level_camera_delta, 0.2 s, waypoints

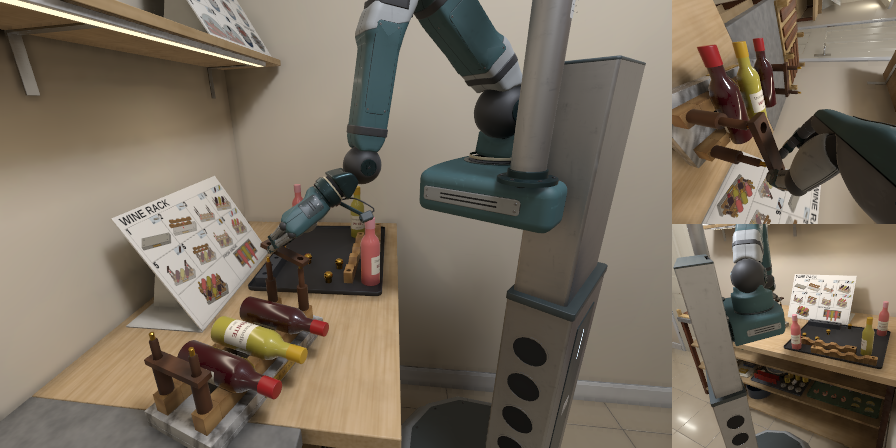R -131 268 632, -63 69 36, -50 -1 -86, 10, tips 15 29 124, 15 64 125, 6 45 65. Base. Camera 462, -1 34 94, 100 4 0

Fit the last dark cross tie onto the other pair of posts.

R500506500499501499490t501505499i501495499m500500500 B500500500
